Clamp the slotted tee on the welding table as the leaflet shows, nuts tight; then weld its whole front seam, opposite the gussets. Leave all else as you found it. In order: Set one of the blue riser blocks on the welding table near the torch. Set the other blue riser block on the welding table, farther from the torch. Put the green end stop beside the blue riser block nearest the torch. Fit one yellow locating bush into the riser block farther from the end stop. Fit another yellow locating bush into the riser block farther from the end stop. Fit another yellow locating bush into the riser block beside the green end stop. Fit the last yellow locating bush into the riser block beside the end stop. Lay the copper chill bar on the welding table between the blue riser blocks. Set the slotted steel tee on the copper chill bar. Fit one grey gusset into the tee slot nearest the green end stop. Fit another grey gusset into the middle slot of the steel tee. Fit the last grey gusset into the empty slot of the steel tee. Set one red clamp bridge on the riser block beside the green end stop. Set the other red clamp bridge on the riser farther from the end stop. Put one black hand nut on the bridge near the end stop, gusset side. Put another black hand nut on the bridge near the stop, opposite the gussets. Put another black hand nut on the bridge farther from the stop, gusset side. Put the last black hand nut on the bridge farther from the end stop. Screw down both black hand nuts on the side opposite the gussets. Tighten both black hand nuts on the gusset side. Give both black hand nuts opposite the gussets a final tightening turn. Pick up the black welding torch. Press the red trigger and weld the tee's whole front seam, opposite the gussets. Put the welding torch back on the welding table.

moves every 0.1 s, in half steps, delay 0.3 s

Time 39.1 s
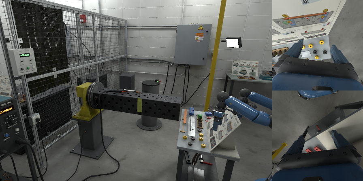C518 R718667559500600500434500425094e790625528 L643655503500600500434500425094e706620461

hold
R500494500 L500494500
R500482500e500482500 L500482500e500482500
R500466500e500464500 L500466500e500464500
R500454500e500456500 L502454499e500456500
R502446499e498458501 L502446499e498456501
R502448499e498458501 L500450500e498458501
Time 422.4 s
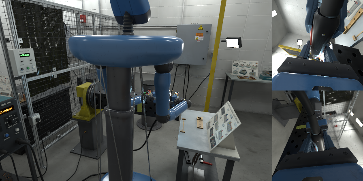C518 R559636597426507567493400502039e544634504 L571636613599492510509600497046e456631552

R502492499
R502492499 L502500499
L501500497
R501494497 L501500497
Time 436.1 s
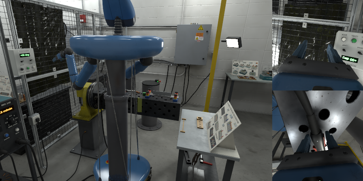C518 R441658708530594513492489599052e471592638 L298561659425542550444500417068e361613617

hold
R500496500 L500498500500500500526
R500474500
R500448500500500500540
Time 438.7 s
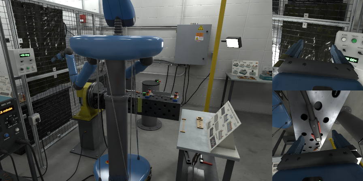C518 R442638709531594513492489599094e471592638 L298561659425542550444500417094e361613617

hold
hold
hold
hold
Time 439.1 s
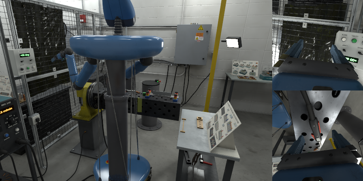C518 R442638709531594513492489599094e471592638 L298561659425542550444500417094e361613617

hold
hold
hold
hold
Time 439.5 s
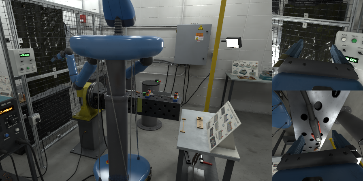C518 R442638709531594513492489599094e471592638 L298561659425542550444500417094e361613617

done
